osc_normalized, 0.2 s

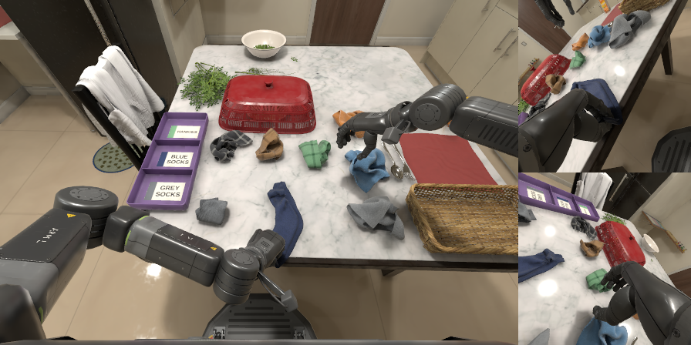R 502 -254 179, 0 1 -100, 77 64 1, 44, tips 15 18 124, 21 76 125, 4 77 125, -12 77 122, -27 79 109. L 261 -34 15, 4 -2 -100, -84 54 -5, 0, tips 16 -43 123, 26 -54 125, 4 -54 124, -13 -51 122, -28 -53 110. Base. Head 0 52. Camera 77 -2 643, 60 0 -80, 0 -100 0

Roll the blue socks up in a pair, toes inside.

[0.000, 0.000, 0.000, 0.000, 0.000, 0.000, 0.09, 0.000, 0.000, 0.000, 0.000, 0.000, 0.000, 0.000, 0.000, 0.000, 0.000, 0.000, 0.000, 0.000, 0.000, 0.000, 0.000, 0.000, 0.000, 0.000, 0.000, 0.000, 1.00, 0.000, 0.000, 0.000, 0.000, 0.000, 0.000, 0.000, 0.001, 0.006, 0.000, 0.000, 0.000, 0.000, 0.000, 0.000, 0.000, 0.000, 0.000, 0.000, 0.000]
